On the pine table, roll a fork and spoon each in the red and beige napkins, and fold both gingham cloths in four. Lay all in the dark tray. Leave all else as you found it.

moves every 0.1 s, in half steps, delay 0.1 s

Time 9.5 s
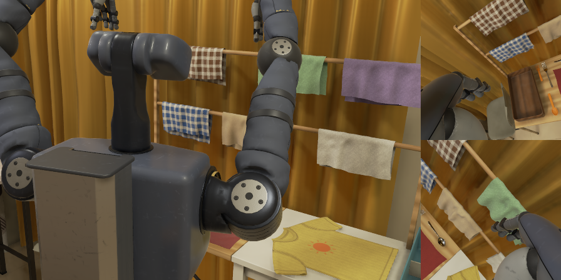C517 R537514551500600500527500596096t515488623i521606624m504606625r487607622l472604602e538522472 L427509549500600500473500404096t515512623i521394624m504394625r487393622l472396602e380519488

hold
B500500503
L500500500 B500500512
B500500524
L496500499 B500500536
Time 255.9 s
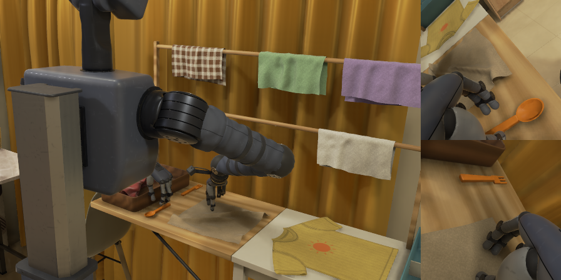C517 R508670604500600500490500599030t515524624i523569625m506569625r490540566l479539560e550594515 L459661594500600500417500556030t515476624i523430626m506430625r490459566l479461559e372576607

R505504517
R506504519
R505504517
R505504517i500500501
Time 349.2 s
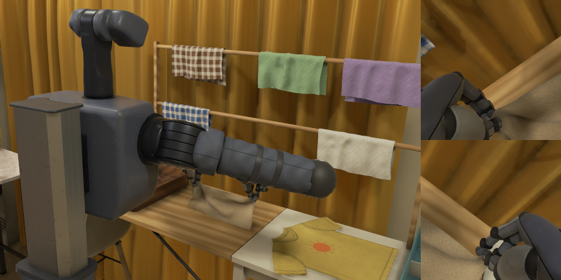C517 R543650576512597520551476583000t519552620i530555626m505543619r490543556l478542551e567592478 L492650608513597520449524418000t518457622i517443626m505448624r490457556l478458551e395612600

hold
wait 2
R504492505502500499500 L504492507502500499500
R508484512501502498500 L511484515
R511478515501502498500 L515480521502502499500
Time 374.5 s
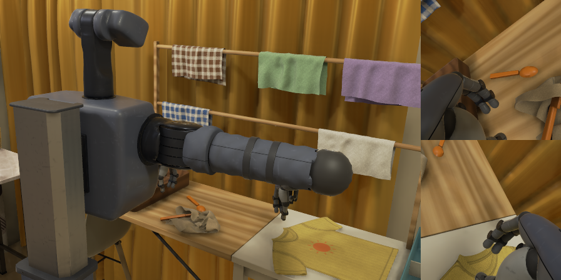C517 R561646542500600500489500599034t515522624i523571625m506571625r490540566l479539560e562575442 L468646587500600500451500413034t515478624i524429625m506429625r490459566l478461559e385602605

L499500498500514500500i500501500m500501500
L499502498500516500500t501487497i499506498m500506498r500500499l501499499
L499502498500520500500t500497500i499502500m500502500r500501500l501500500
L499502498500524500500t501489497i499507498m500506498r500500498l500500499e478482504
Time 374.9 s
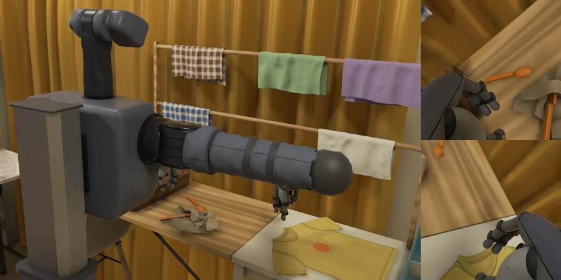C517 R561646542500600500489500599034t515522624i523571625m506571625r490540566l479539560e562575442 L468646586500600500442500419020t515470623i523435624m506434624r490459565l479461559e383601605

L499502498500526500500t500506502i500497501m500497501r500500501l500500501
L499502498500530500500r500500501
L499502498499532498500
L499502498499534498500
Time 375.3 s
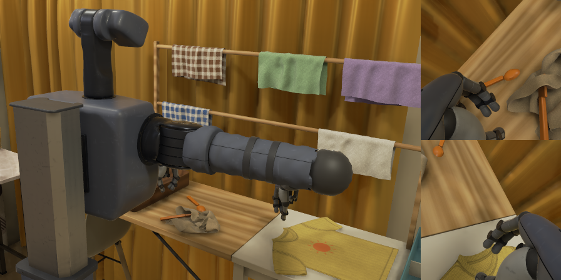C517 R561646542500600500489500599034t515522624i523571625m506571625r490540566l479539560e562575442 L468646586500600500425500434024t515472624i523433625m506433625r490460566l479461559e378598606

L499504498500536500500
L499504498500536500500
L499504498500536500500
L501504496500538500500
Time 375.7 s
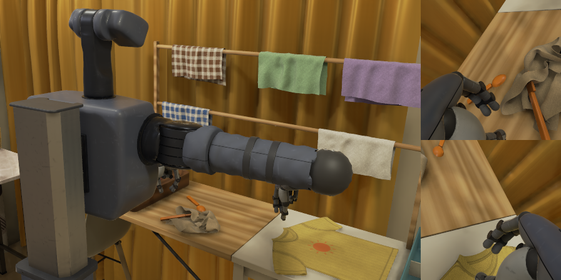C517 R561646542500600500489500599034t515522624i523571625m506571625r490540566l479539560e562575442 L468647585500600500410500456026t515474625i523433625m506433625r490460566l479461560e371595606

L501504496499538498500
L499502496499536498500e486476502
L499504496498536501500
L501504498498536501500
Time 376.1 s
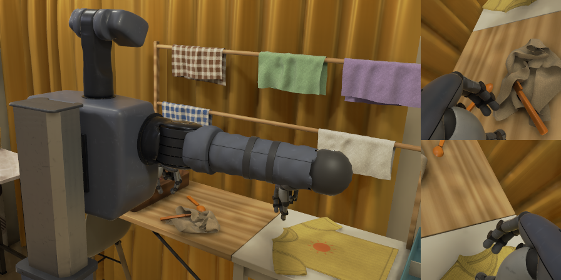C517 R561645542500600500489500599034t515522624i523571625m506571625r490540566l479539560e562574442 L468648584500600500401500484026t515474625i523433625m506433625r490460566l479461560e368591606

L501504496500536500500
L499504498500534500500
L499504496500530500500
L501504496499530498500
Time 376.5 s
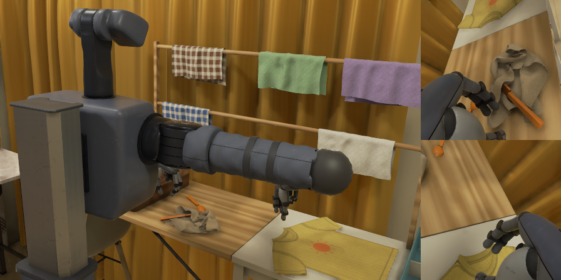C517 R561646542500600500489500599034t515522624i523571625m506571625r490540566l479539560e562574442 L468649584500600500401500510026t515474625i523433625m506433625r490460566l479461560e368588607

L500506494499532498500
L500508494500532500500
L500510494500534500500
L500512494500536500500
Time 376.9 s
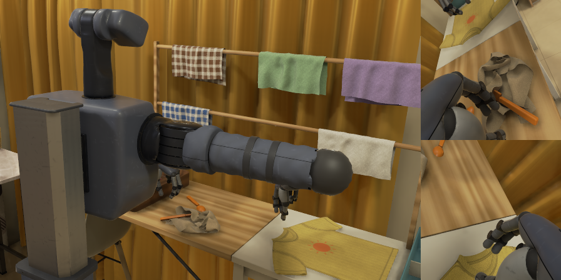C517 R561646542500600500489500599034t515522624i523571625m506571625r490540566l479539560e562574442 L468651582500600500406500534026t515474625i523433625m506433625r490460566l479461560e369586608

L500512492500536500500
L500512492500536500500
L500512492500538500500
L502514491500538500500
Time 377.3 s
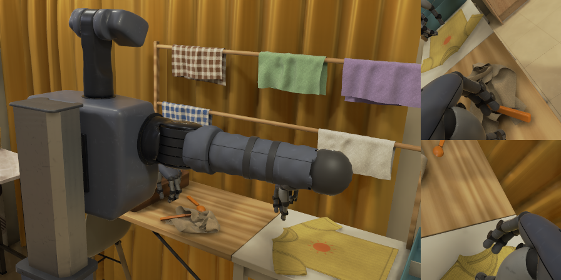C517 R561646542500600500489500599034t515522624i523571625m506571625r490540566l479539560e562574442 L468653581500600500419500559026t515474625i523433625m506433625r490460566l479461560e373588608

L502514491500538500500e528510502
L501514489500536500500e530510501
L500514492500534500500e532508501
L499514490500534500500e529510500
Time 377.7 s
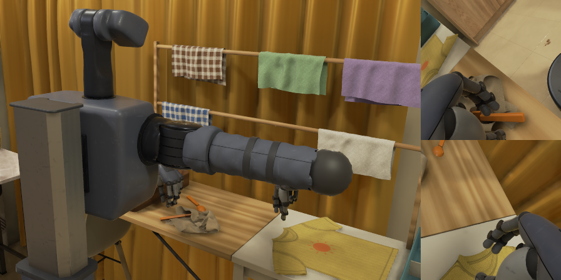C517 R561646542500600500489500599034t515522624i523571625m506571625r490540566l479539560e562575442 L468656578500600500439500579026t515474625i523433625m506433625r490460566l479461560e379591608

L500512492500532500500
L500512492501530502500
L500512492500528500500
L500510494500524500500
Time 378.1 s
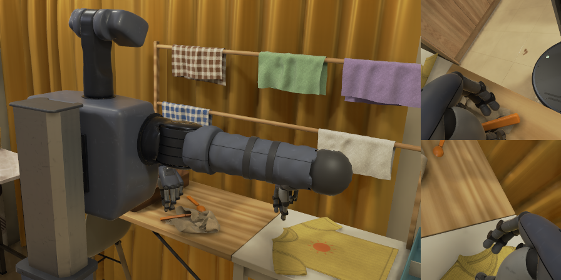C517 R561646542500600500489500599034t515522624i523571625m506571625r490540566l479539560e562574442 L468659577500600500460500592026t515474625i523433625m506433625r490460566l479461560e385593608

L500508494500522500500
L500508494500518500500
L499506496500514500500
L499504498500510500500
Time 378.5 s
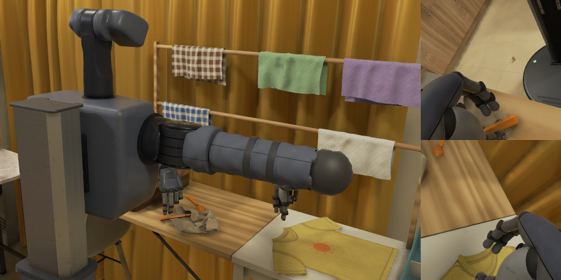C517 R561646542500600500489500599034t515522624i523571625m506571625r490540566l479539560e562574442 L469661575500600500475501597026t515474625i523433625m506433625r490460566l479461560e390595607

L499502498501506502500
L500502500
hold
L500500500
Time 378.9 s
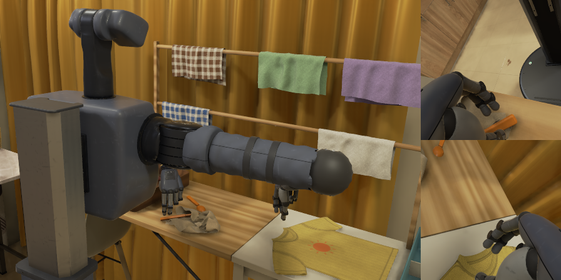C517 R561646542500600500489500599034t515522624i523571625m506571625r490540566l479539560e562574442 L469662575499600500479500598026t515474625i523433625m506433625r490460566l479461560e391596607

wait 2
L500506500499500498500
L499516498
L498524499498500499500
L497528497496500499500
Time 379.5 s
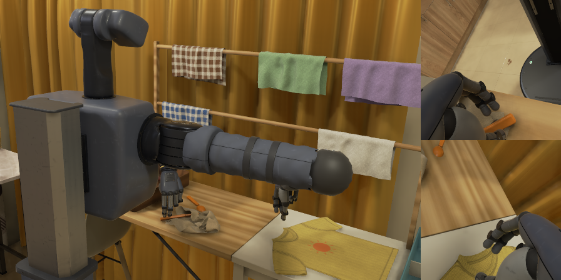C517 R561646542500600500489500599034t515522624i523571625m506571625r490540566l479539560e562574442 L468664575500600499479501598026t515474625i523433625m506433625r490460566l479461560e391597607

L497524497496500499500e501510498
L499518498
L500510500
hold
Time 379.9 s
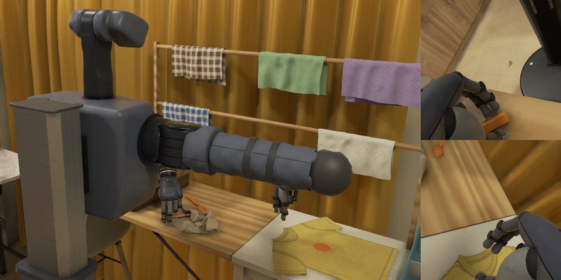C517 R561646542500600500489500599034t515522624i523571625m506571625r490540566l479539560e562575442 L468669574501600497479503598026t515474625i523433625m506433625r490460566l479461560e391599606

hold
Lt500496500i500504500m500504500
Lt500495499i500501500m500501500
Lt500489498i500504499m500504499r500500498l500500498
Lt500497499i500501500m500501500r500500499l501500500
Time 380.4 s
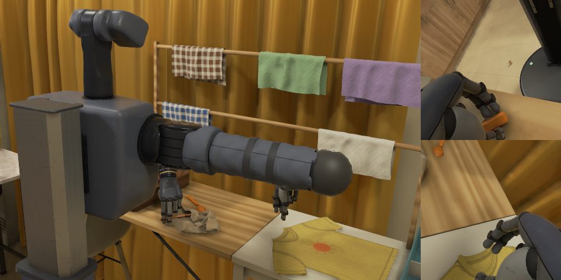C517 R561646542500600500489500599034t515522624i523571625m506571625r490540566l479539560e562575442 L468669574501600497479503598021t515470624i523435625m506435625r490460566l479461560e391600606

Lt500493498i500504499m500504499r500500499l500500499
Lt500501500i500499500m500501500r500500501l500500501
Lt500494499i500503499m500503499r500500499l500500499
Lt501489497i499505499m500505498r500500497l501500497
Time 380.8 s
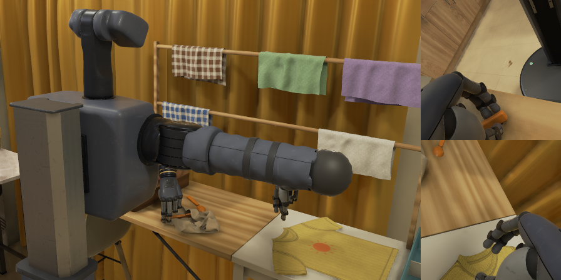C517 R561646542500600500489500599034t515522624i523571625m506572625r490540566l479539560e562575442 L468669574501600497479503598014t515465623i523436625m506437624r490460565l478461559e391600606

Lt501487496i499506499m500506498
Lt501492497r500500497
Lt501492498i500505499r500500497l500500498
Lt501491497m499505499l500500498
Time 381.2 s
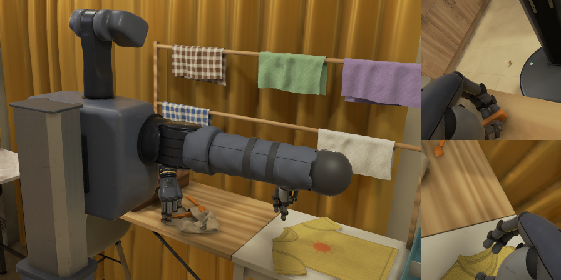C517 R561646542500600500489500599034t515522624i523571625m506571625r490540566l479539560e562575442 L468669574501600497479503598007t516461622i523439625m507440624r490460562l479461556e391600606

Lt501490496i500506498m499505498r500500497l500499498
Lt501489496i499506498m499506498r500499497l501499498
Ll500499498
Lr500499498l500499498
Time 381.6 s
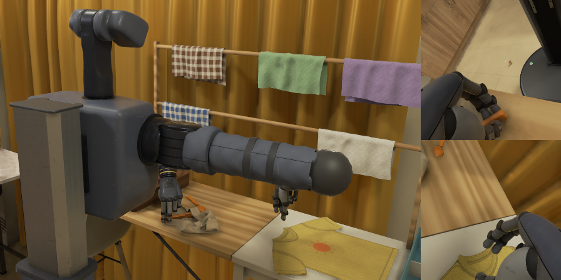C517 R561646542500600500489500599034t515522624i523571625m506571625r490540566l479539560e562575442 L468669574501600497479503598006t516461622i523440624m506440624r490460558l479460553e391600606

Lr500499498
Ll500499499
hold
Lr499498499
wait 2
L498494501
L496490499
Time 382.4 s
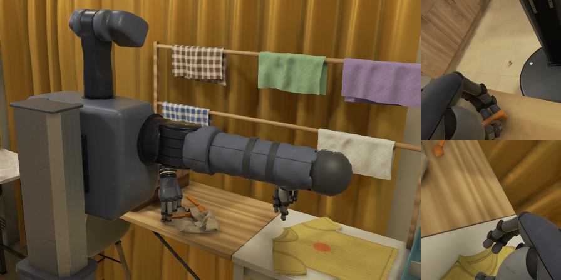C517 R561646542500600500489500599034t515522624i523571625m506572625r490540566l479539560e562575442 L468669574501600497479503598006t515461623i523440624m506441624r490457556l478458551e391600606

L494488500
L491488498
L487488498
L482490497
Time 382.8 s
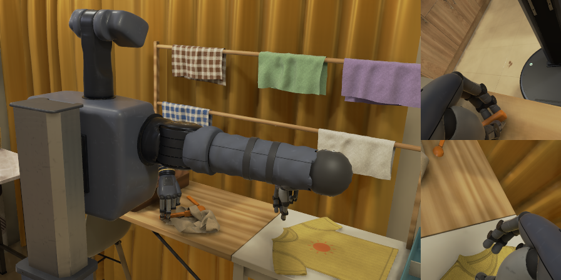C517 R561646542500600500489500599034t515522624i523571625m506571625r490540566l479539560e562575442 L467667574501600497479503598006t515461623i523440624m506441624r490457556l478458551e390599607

L476494497
L472494496
L475496495
L484496496
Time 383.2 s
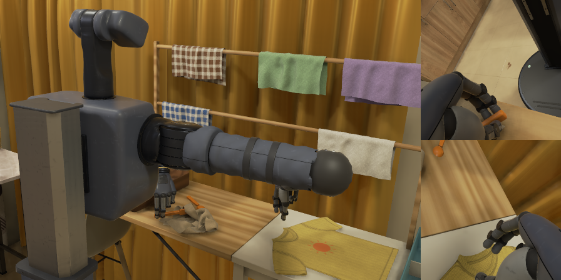C517 R561646542500600500489500599034t515522624i523571625m506571625r490540566l479539560e562575442 L462665573501600497479503598006t515461623i523440624m506441624r490457556l478458551e385597607

L491498498
hold
hold
hold
R487500506t500502500i500499500
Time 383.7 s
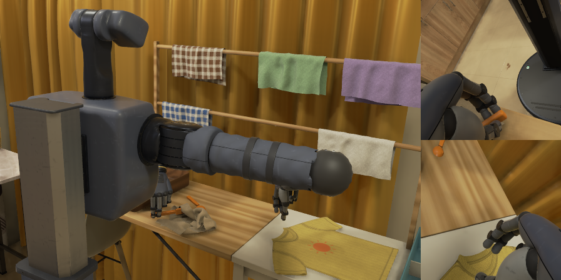C517 R561646542500600500489500599034t515522624i523571625m506571625r490540566l479539560e562575442 L460665573501600497479503598006t515461623i523440624m506441624r490457556l478458551e382597607

R471500515500498500500t501509498i500496499m500496499r500500499l500500499
R451500525500496500500t500503500i500499500m500499500r500500501l499500500
R433500533500494500500t500509498i500495499m500495499r500501499l500500499
R421500536500494500500t500499500i500500501m500500501r500500501l500500501
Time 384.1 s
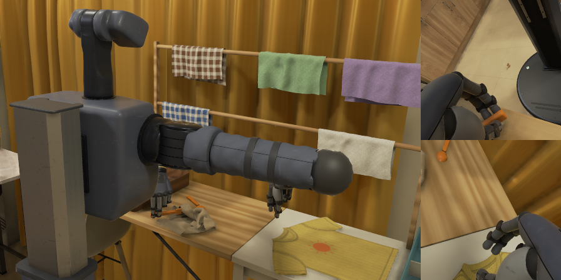C517 R555646545500600500487500599026t516528623i523569625m506569625r490540565l479539559e563575445 L460665573501600497479503598006t515461623i523440624m506441624r490457556l478458551e382597607

R415500538500494500500t500496501e520502552
R415500538500494500500i500502501
R421498536500492500500i500501500
R426504533500492500500
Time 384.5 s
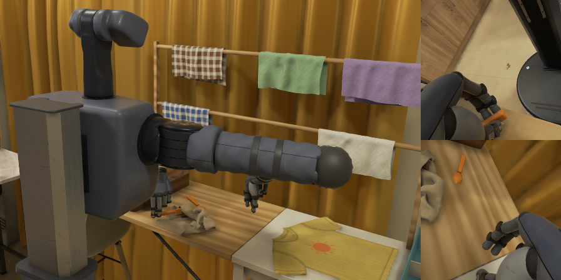C517 R537646554500600500482500598028t515525624i524569626m506569625r490540566l479539560e567576457 L460665573501600497479503598006t515461623i523440624m506441624r490457556l478458551e382597607

R428506532500494500500
R428510532500494500500 L500500500
R426512531500492500500
R430514530500494500500e499516573
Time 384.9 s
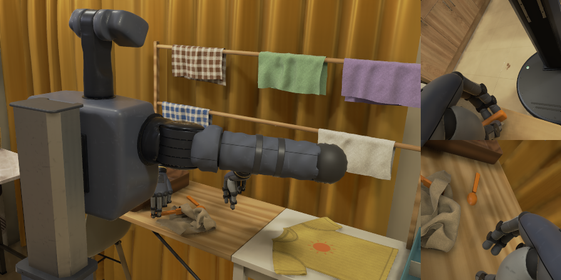C517 R521647561500600500477500597030t515524625i524569626m506569625r490540566l479539560e569580472 L460665573501600497479503598006t515461623i523440624m506441624r490457556l478458551e382597607

R439514527500494500500
R456512520
R472508511502498499500
R487502504502498499500
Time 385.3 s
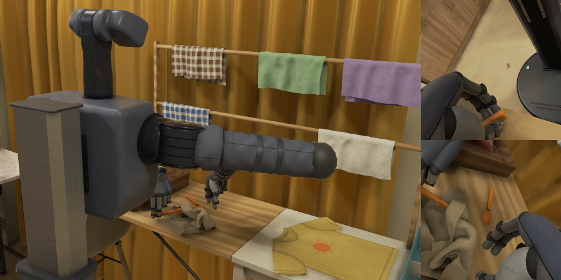C517 R508650567500600499473501596030t515524625i524569626m506569625r490540566l479539560e568584486 L459665573501600497479503598006t515461623i523440624m506441624r490457556l478458551e383597607

hold
R500500500
hold
R498502501
R490514507
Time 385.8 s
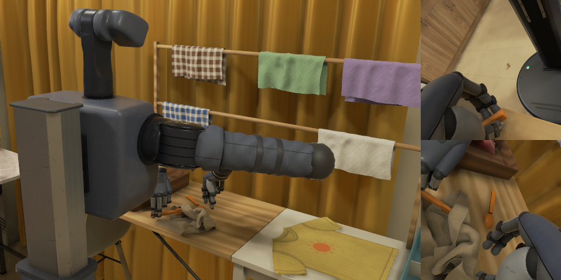C517 R506651567500600500472500596030t515524625i524569626m506569625r490540566l479539560e568584488 L460665573501600497479503598006t515461623i523440624m506441624r490457556l478458551e383597607

R479528515
R472538519
R472542519
R479540513
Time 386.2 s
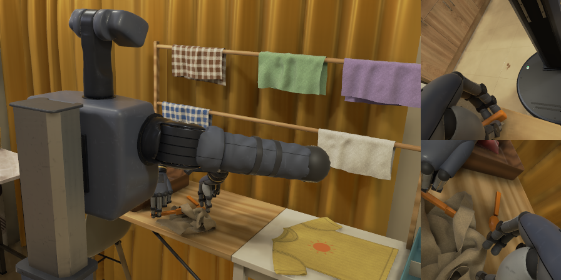C517 R502656570500600500472500596030t515524625i524569626m506569625r490540566l479539560e566589493 L460665573501600497479503598006t515461623i523440624m506441624r490457556l478458551e382597607

R488536508
R493534504
R494532502e496512507
R496524501
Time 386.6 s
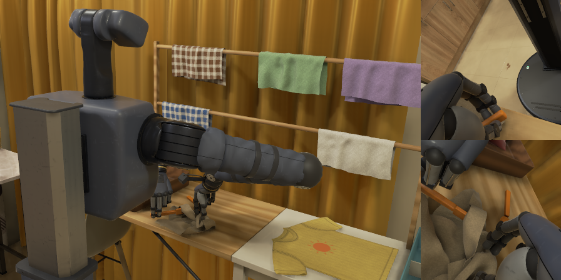C517 R499665572500600500472500596030t515524625i524569626m506569625r490540566l479539560e564595497 L460665573501600497479503598006t515461623i523440624m506441624r490457556l478458551e382597607

R496514501
R498506501
R500502500
hold
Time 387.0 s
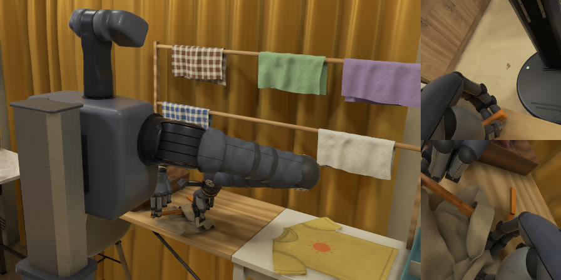C517 R498668573500600500472500596030t515524625i524569626m506569625r490540566l479539560e563596498 L460665573501600497479503598006t515461623i523440624m506441624r490457556l478458551e382597607

hold
L496500499
L491500498
L484498496
L480498496
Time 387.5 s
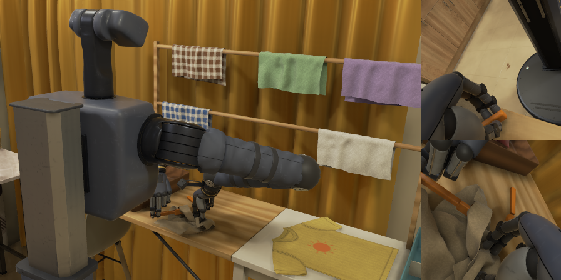C517 R498668573500600500472500596030t515524625i524569626m506569625r490540566l479539560e563596498 L459665573501600497479503598006t515461623i523440624m506441624r490457556l478458551e382597607

L478498496
L478498496
Rm500501500 L478498496
L480498496
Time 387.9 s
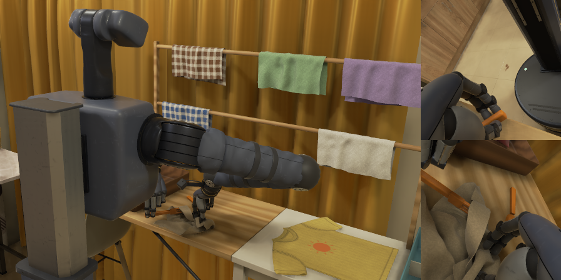C517 R498668573500600500472500596030t515524625i524569626m506569625r490540566l479539560e563596498 L454664572501600497479503598006t515461623i523440624m506441624r490457556l478458551e377597607

L480496496
L480496498e484488501
Rm501500500 L483498499
L489498499
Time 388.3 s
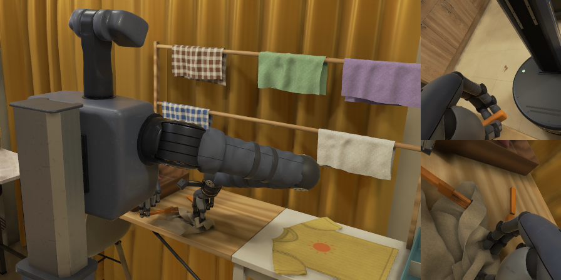C517 R498668573500600500472500596030t515524625i524569626m506570625r490540566l479539560e563596498 L450664571501600497479503598006t515461623i523440624m506441624r490457556l478458551e373595606

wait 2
L500500500
hold
Rt500499500i500501500m499501500
R501494498 L499496504500494500500
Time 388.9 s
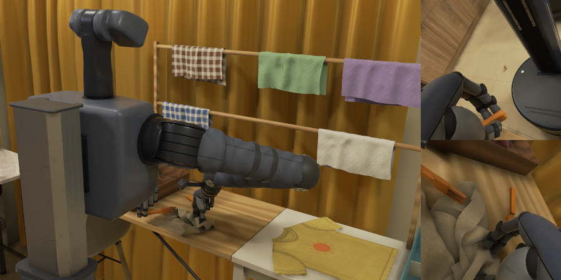C517 R498668573500600500472500596030t515524625i524569626m507570625r490540566l479539560e563596498 L448664571501600497479503598006t515461623i523440624m506441624r490457556l478458551e372595606

R501488498 L500492508500488500500
R503480497 L502490514502480501500
R503474495 L505488517504474501500
R505472494 L506490519504472501500
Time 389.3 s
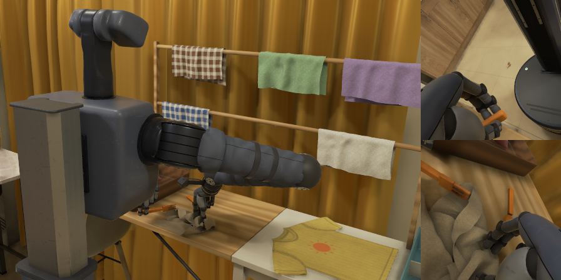C517 R499666572500600500472500596032t515523625i524570626m506571625r490540566l479539560e564595498 L448662573500600498470502595006t515461623i523440624m506441624r490457556l478458551e369594606

R507472494 L505492517502470501500
R508474493 L508496514502470501500
R508474493 L510500514502470501500
R512476492500502500500 L510504512502470501500
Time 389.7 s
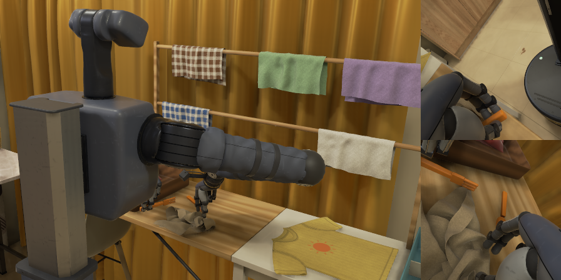C517 R500660571500600500472500596032t515523625i524570626m506571625r490540566l479539560e565591495 L450660577500600500449500586006t515461623i523440624m506441624r490457556l478458551e365592605

R517478493 L510506512502468501500e489492499
R516476491500502500500 L510506512502468501500
R516476491 L510504512502470499500
R516478491500504500500 L507506508502474499500
